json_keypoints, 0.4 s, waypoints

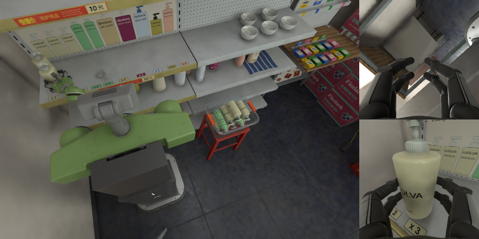R 547 323 1139, 84 51 -21, 52 -85 3, 65, tips 18 -43 146, 18 38 146, -18 38 146, -18 -43 146. L -66 235 467, -97 14 -19, 4 -71 -71, 20, tips 18 18 146, 18 -18 147, -18 -18 147, -18 18 147. Base. Camera -298 -112 1863, 44 -16 -88, -34 -94 0
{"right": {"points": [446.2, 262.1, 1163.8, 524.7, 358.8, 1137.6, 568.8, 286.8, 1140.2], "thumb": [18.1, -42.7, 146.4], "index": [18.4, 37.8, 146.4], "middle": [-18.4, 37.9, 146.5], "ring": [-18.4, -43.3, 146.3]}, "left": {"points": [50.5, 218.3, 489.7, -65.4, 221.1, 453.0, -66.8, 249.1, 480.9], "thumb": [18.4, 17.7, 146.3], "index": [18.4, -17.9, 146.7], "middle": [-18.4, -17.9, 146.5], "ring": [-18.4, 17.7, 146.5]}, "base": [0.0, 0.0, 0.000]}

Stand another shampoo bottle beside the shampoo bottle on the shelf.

{"right": {"points": [445.9, 269.5, 1154.8, 522.4, 366.0, 1133.8, 562.5, 309.1, 1134.0], "thumb": [18.2, -17.0, 140.8], "index": [18.4, 2.2, 135.8], "middle": [-18.4, 2.4, 135.8], "ring": [-18.4, -7.6, 138.0]}, "left": {"points": [50.4, 218.2, 489.6, -65.5, 221.1, 453.1, -66.9, 248.8, 480.8], "thumb": [18.4, 17.6, 146.3], "index": [18.4, -17.4, 146.2], "middle": [-18.4, -18.3, 146.6], "ring": [-18.4, 17.6, 146.2]}, "base": [0.0, 0.2, 0.000]}
